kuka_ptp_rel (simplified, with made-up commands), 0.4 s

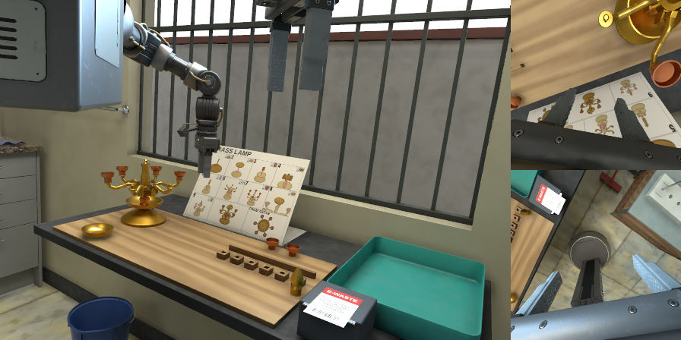R joints 122 27 -93 140 -75 28 -154, 351 -164 466, 0 0 -100, 0 -100 0, 110. L joints 82 85 -106 95 -67 -3 109, 343 626 200, 0 1 -100, -17 98 1, 60. Torso joints 931. Camera 215 -570 437, 24 95 -18, 97 -23 8

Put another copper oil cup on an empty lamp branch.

R: PTP_REL {A1 -0.02, A2 -0.04, A3 0.01, A4 -0.09, A5 -0.04, A6 0.02, A7 -0.06}
L: PTP_REL {A1 -2.19, A2 -14.88, A3 -2.22, A4 -2.33, A5 3.99, A6 -1.42, A7 -7.68}
